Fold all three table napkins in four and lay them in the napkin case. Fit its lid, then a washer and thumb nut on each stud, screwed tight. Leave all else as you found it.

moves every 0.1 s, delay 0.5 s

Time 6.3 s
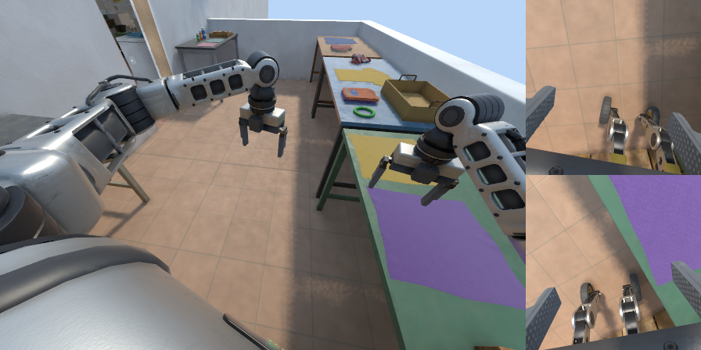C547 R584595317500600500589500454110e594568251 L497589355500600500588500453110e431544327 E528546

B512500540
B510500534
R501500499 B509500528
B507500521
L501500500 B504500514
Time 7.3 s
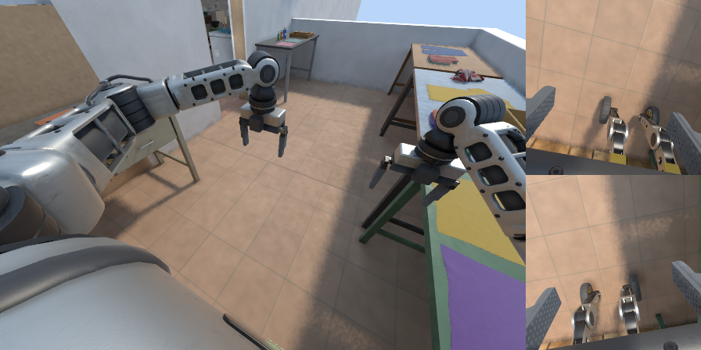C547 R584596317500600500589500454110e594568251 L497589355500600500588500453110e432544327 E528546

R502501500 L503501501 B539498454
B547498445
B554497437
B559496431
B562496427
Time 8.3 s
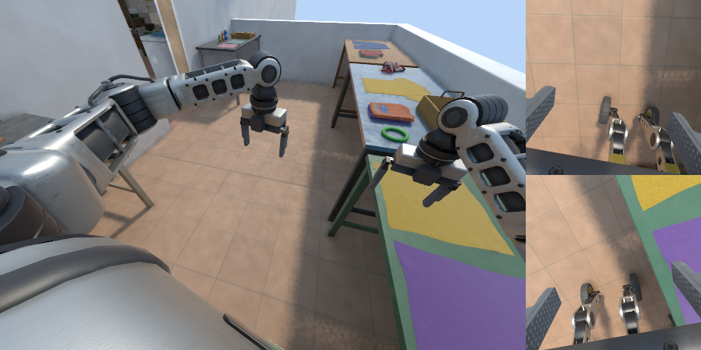C547 R584595316500600500588500453110e594568250 L498589355500600500588500453110e432544327 E528546

R499499500 B548497443
L499500499 B540498452
L499499499 B532499462
L498499499 B522500473
R498499500 B512500485
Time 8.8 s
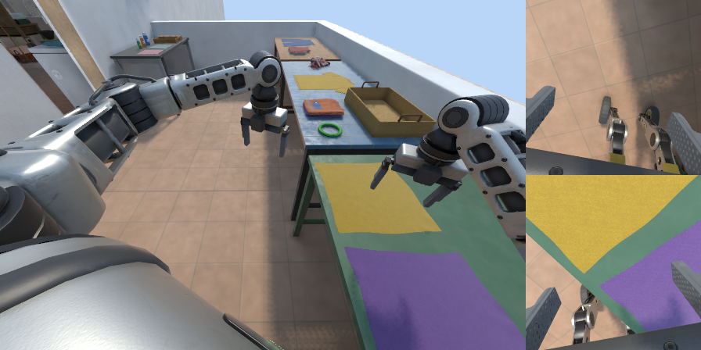C547 R584596316500600500588500453110e594568250 L498589355500600500588500453110e432544327 E528546

R498499500 L498499499 B504500494
B500500492
B500500483
B502500472
L502501500 B503500462
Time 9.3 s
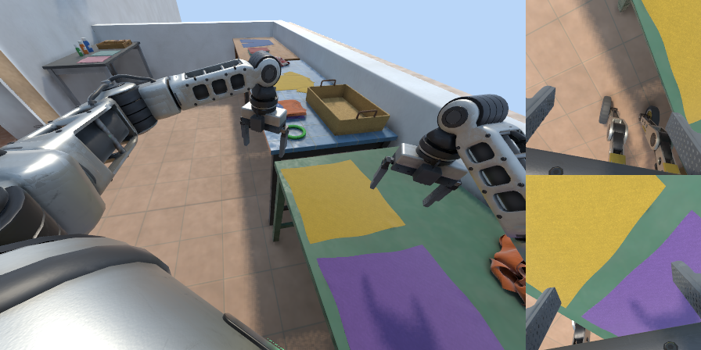C547 R584596316500600500588500453110e594568250 L498589355500600500588500453110e432543327 E528546

R501501499 B503500453
B504500445
B504500438
L501500500 B504500432
B504499427
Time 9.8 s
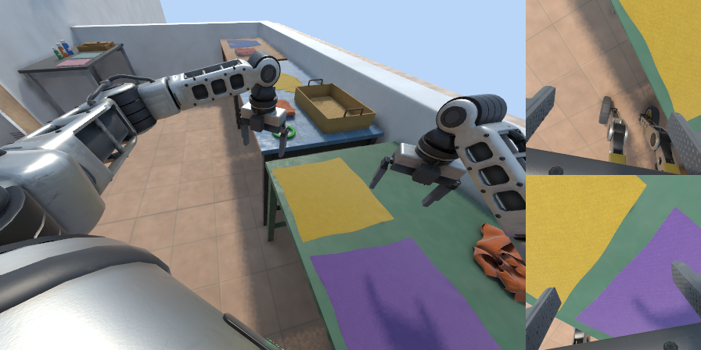C547 R584595317500600500588500453110e594568251 L498589355500600500588500453110e432544327 E528546

R501499499 B505499424
B505500422
R500500500 B505500421
B505500422
B505500424
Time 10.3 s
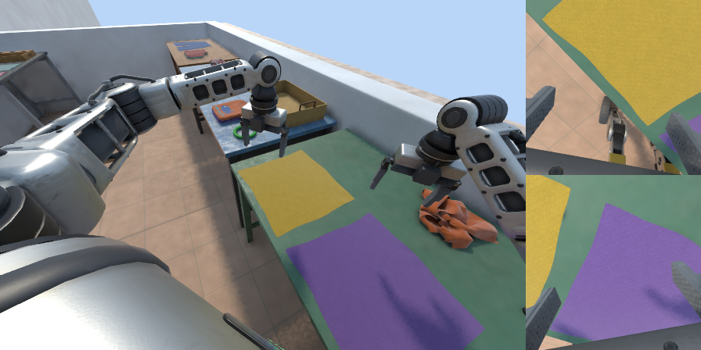C547 R584595316500600500588500453110e594568250 L498589355500600500588500453110e432544327 E528546

B504499427
L500500500 B504499431
B504500437
B503500443
R499500501 B503500451
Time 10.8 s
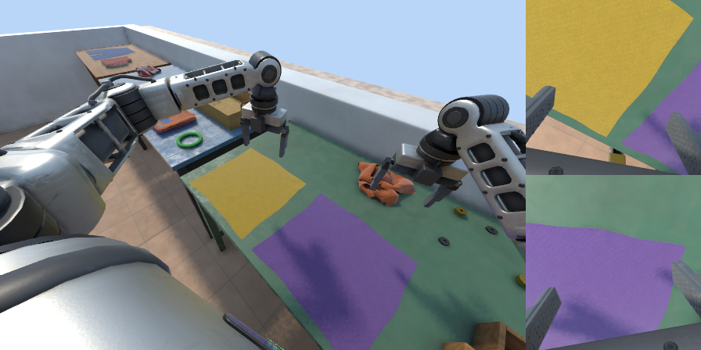C547 R584595316500600500588500453110e594568250 L498589355500600500588500453110e432544328 E528546

L499500500 B503500460
L499500500 B502500469
R499500501 B501500479
B500500489
R499500501 L498500500
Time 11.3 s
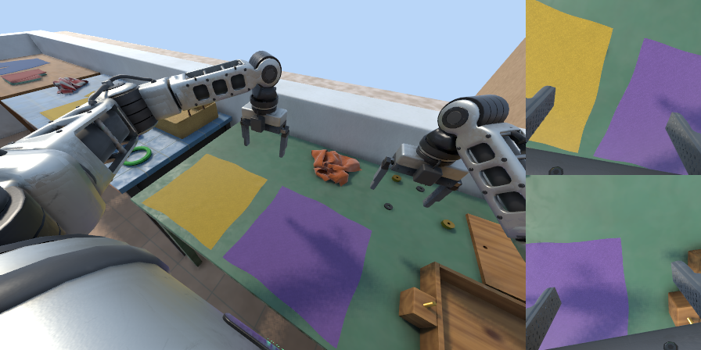C547 R584595316500600500588500453110e594568250 L498589355500600500588500453110e432544328 E528546

hold
hold
hold
hold
R498501498501496500460e505498497 L499502498500504501460
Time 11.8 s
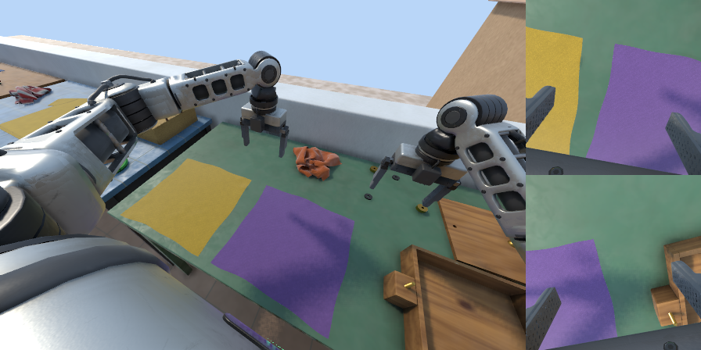C547 R584596317500600500588500453110e594568251 L498589355500600500588500453110e432544327 E528546

R495503496501490500460e510496492 L498504495500510501460
R491505491502481501460e516493488 L496508491499519502465
R487507488503473501477e521489483 L494512487499528503500
R484509485504468501500e522488481 L493514484499533504500
R482511483504465502500e516495481 L493515483499536504500
R481511482504463502500 L492516483499537505500
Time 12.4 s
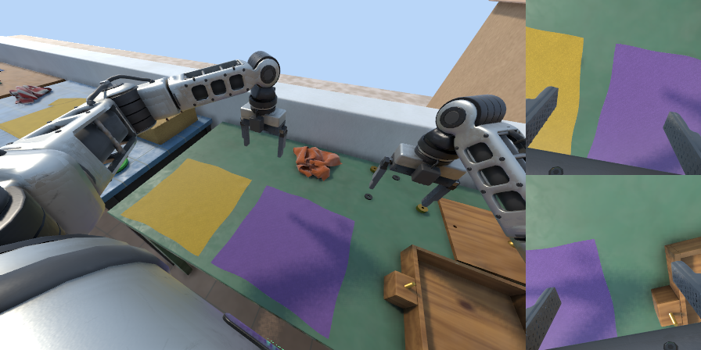C547 R583596316500600501590500457093e596567249 L497589355499600500586501449074e431544327 E528546

R481511482504463502500 L492516483499538505500
R482511482504463502500 L493516484498538504500
R482510482505463501500 L493516484498537504500
R481512482505465501500 L493516483499536504500
R481515482504467501500 L493518482499535504500
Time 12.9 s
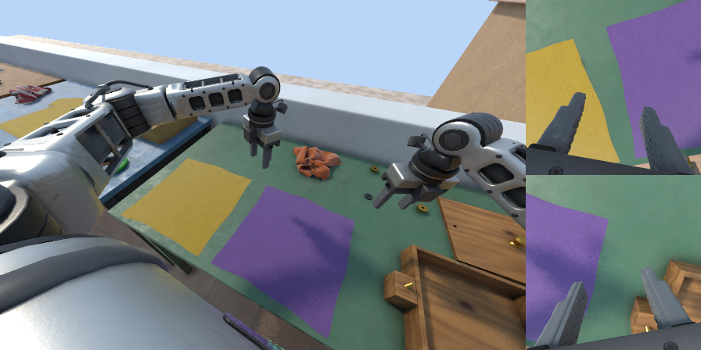C547 R575601309496600506599503512054e605564240 L494597347493600501544504410055e429546326 E528546

R480523480502474501500 L493525481499528504500
R479531479501482501500 L492534480499520503500
R480537480501491501500 L492539480499511501500e495513495
R483538482501497500500e493521485 L493540481500504500500e496513495
R487530486 L495531485500501500500e498512496
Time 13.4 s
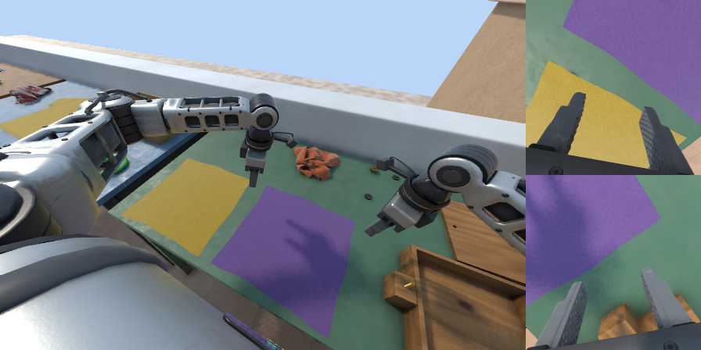C547 R565607299488599510568501573054e608568232 L490606338487599506475502403055e426549325 E528546

R492518492 L497520490e499509497
R496508497 L498509496e500503499
R499503499 L499503499
hold
hold
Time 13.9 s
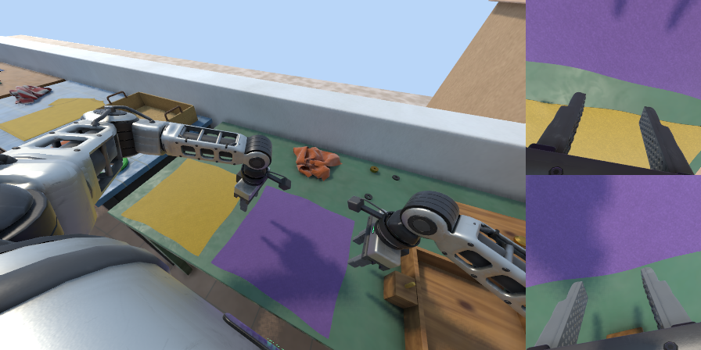C547 R554625288485598509549500587054e605577225 L486625327485598509450500413055e424556322 E528546

R500506500 L500506500
R500513500 L500513500
R500521499 L500521499
R500525499 L500525499
R500523499 L500522499
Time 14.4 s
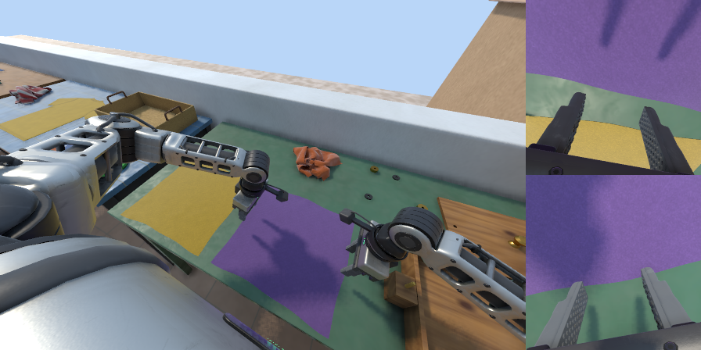C547 R553628287485598509550500587054e605578224 L485628325485599509450500413055e423556322 E528546

R500516500 L500516500
R500510500 L500510500
R500505500 L501505500
R500504500 L500503500
hold
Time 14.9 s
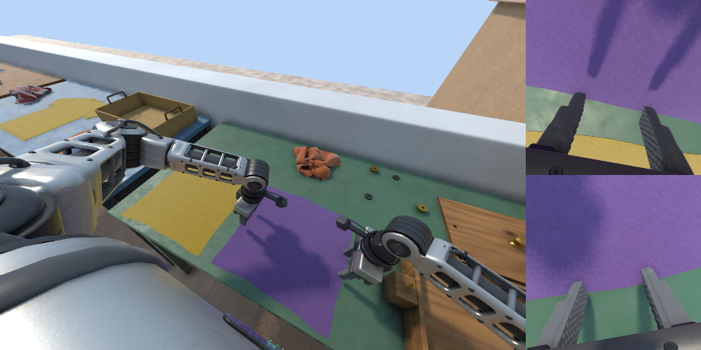C547 R553638286485599509550500587054e603581222 L485638325485598508451500413055e425561321 E528546

hold
R500503500500500500493 L500502500500500500493
R500502500
R500501500500500500493 L500501500500500500493
hold
R500501500500500500493 L500501500500500500493
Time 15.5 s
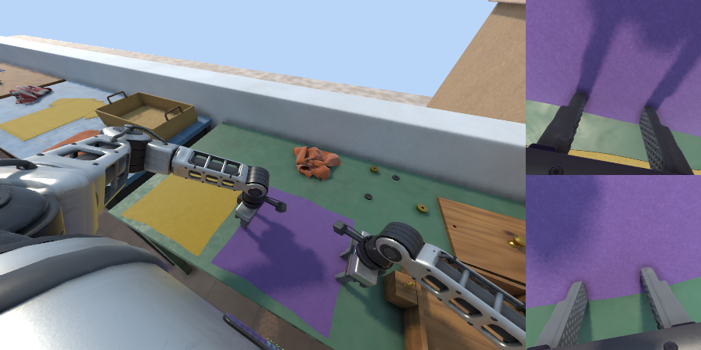C547 R553641287485598509550500587054e602582223 L485641325485598509451500413055e426562321 E528546

hold
R501501500500500500493 L500501500500500500493
hold
R501501500500500500493 L499501500500500500493
hold
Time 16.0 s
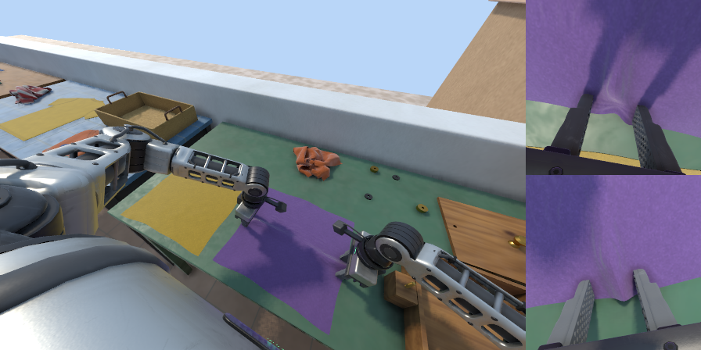C547 R553641286485598509549500587033e602582222 L485641325485599509450500413034e426562321 E528546

R500501500500500500493 L499501500500500500493
hold
R500501500500500500495 L500501500500500501495
hold
R501501500499500500497 L499501500500500500497
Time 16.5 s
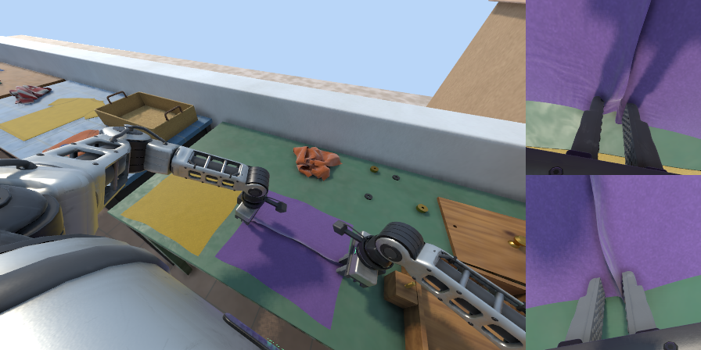C547 R553641286485598509549500587020e602582222 L485641325485599509450500413020e426562321 E528546

hold
hold
hold
hold
hold
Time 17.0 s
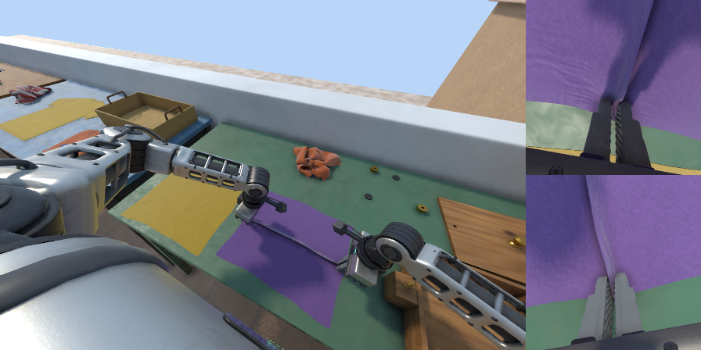C547 R553641286485598509549500587002e602582222 L485641325485598509450500413003e426562321 E528546

R500497500 L499498500
R501491499 L500492500
R502480498 L501480498
R503469495 L501469494500499500500
R505460490500499500500 L503461487
R508455485500498500500 L506455482500498500500
R509452483500498500500 L507452479e506483507
R509451482500498500500 L507451477500498501500
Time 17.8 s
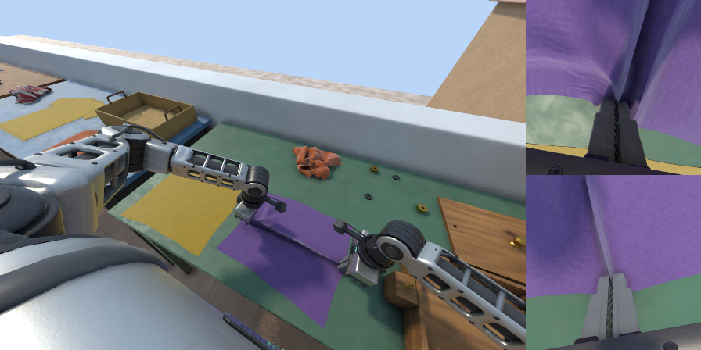C547 R553638286485598508549501587002e603580222 L485638325485598509450500413002e425560321 E528546

R510451481 L507451476499498501500
R510452481499498500500 L507452477499498500500
R510458485 L507458480500498500500e516476509
R510468490499498500500 L508468486e517469509
R511490501 L510489499499499501500e512478506
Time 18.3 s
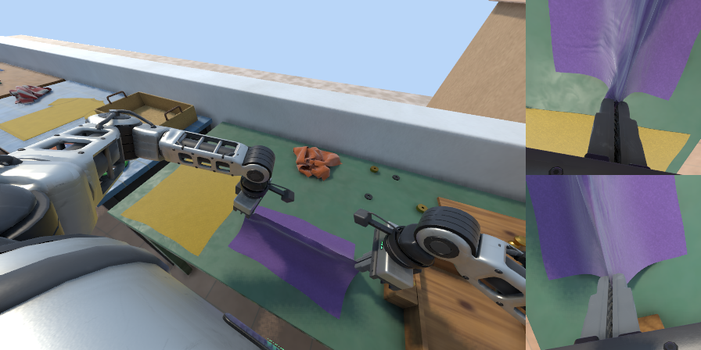C547 R557614279484598509547500588002e611570219 L488615316485598509453501412002e426552324 E528546

R512511512 L511511511e508496502
R512526522498500501500 L512527521498499501500e507510500
R513534527497500502500 L513534526496500502500e508514500
R514537529496500502500 L514536528495500502500
R515536529495500502500 L514536529494500502500
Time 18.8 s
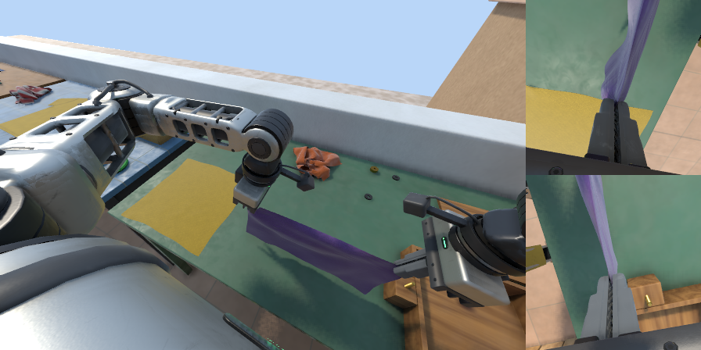C547 R562593271484598508544500590002e616561216 L492593306485598509455501411002e434541328 E528546

R514536529494500503500 L514536530494500503500
R514536529494500503500 L514536530494500503500
R515536530494500502500 L514536530494500503500
R514535530494500502500 L514535530494500503500
R514534528494500503500 L514534529494500502500
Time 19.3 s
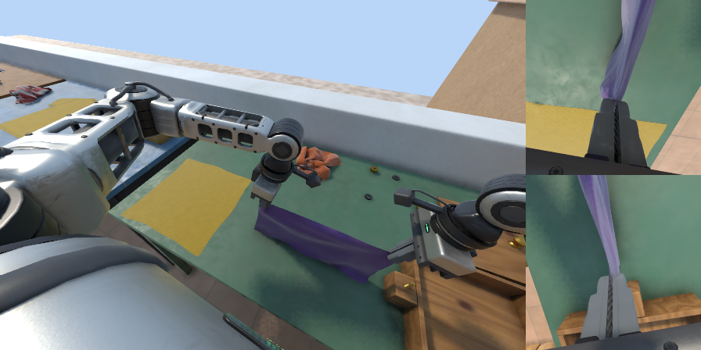C547 R569609284481598501544507590002e612567221 L499609318481598501456493410002e439548328 E528546

R513532527494500503500 L513532526494501502500
R511526523494500503500 L511527522494501503500
R508520517494500502500 L508521517493500504500
R505513510495500502500 L505513510495500503500
R503506506496500501500 L502507505497500501500
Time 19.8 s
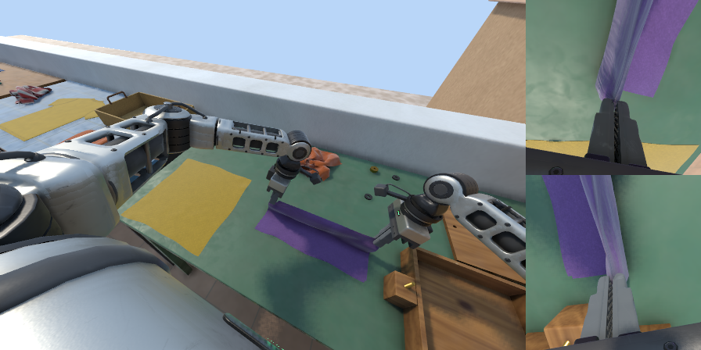C547 R577628300475596489543521588002e602572237 L507628335475596489458479412002e454557327 E528546

hold
L500502501
R500501500
hold
hold
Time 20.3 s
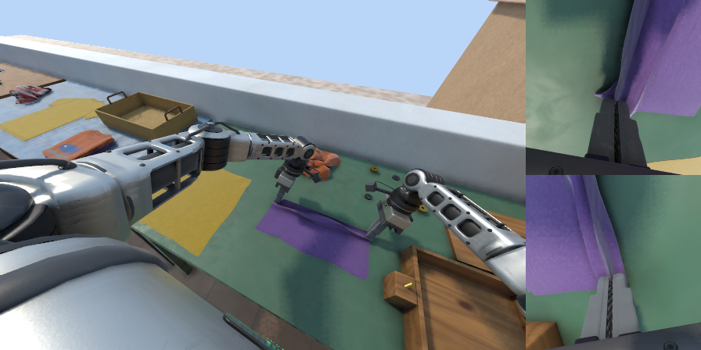C547 R582639309469593478541533585002e590571252 L512639344470593478459467415002e471562321 E528546

hold
L500500500 E493501
E474504
E453507
E445508
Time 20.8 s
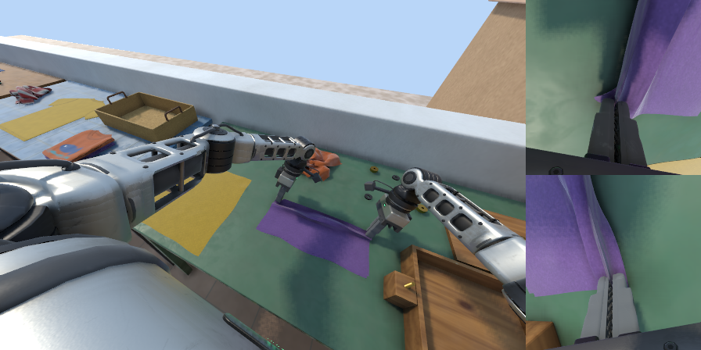C547 R582640310470593477541534584002e590571253 L512640344470593478459466415002e471562321 E528546

E458506
hold
hold
hold
hold
hold
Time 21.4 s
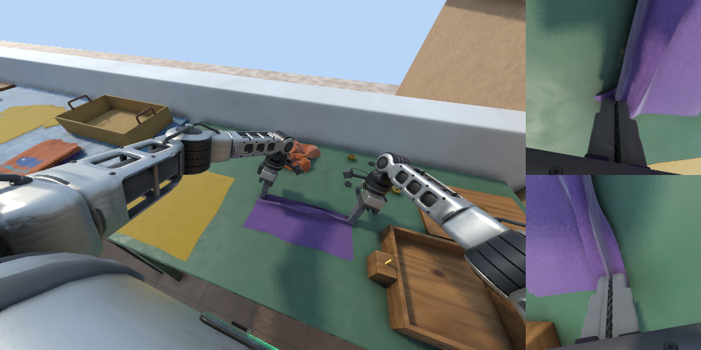C548 R565639324474593472525534591002e584570269 L490639345475593473475466409002e454562315 E517548

hold
R501500500500500500524 L500500500500500500524
R501497501 L500498501
R501490505 L501490505
R501483509 L502482509
R501482509 L502482509
